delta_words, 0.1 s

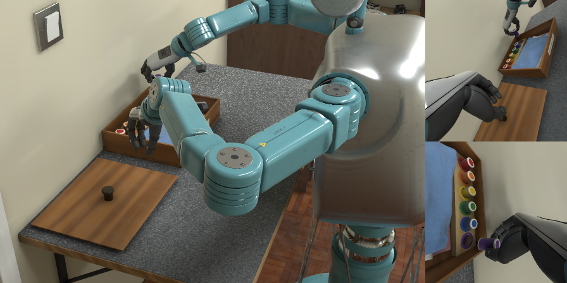R -156 733 1537, -13 85 51, -98 -3 -20, 21, tips 16 28 125, 21 66 125, 4 63 125. L -149 693 1088, -10 99 4, 61 9 -79, 18, tips 15 -31 124, 21 -64 125, 4 -64 125. Base. Camera 845, 1 53 85, 100 -1 0

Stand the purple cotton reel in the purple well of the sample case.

R left 5 down 18 near 4 tipaway 0 close 15t501513497i499491498m500496498 L right 0 open 1t500501500i500500500 B500500500
